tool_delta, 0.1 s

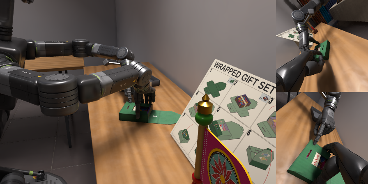R 7 423 919, 1 100 6, 21 -6 98, 96, tips 15 -22 118, 21 105 124, 4 104 126, -12 104 122, -28 99 105. L -43 424 1035, 5 98 -19, -25 20 95, 0, tips 33 -78 95, 29 -112 121, 6 -40 64, -10 -38 58, -22 -37 55. Base. Camera 1211, -1 35 94, 100 2 0

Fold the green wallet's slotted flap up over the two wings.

R500500500500500500500t498510503i500489503m501490500r500497501l500501500 L500503506497500500500t500500500i498511504m500500501r500500500l500500501 B500500500
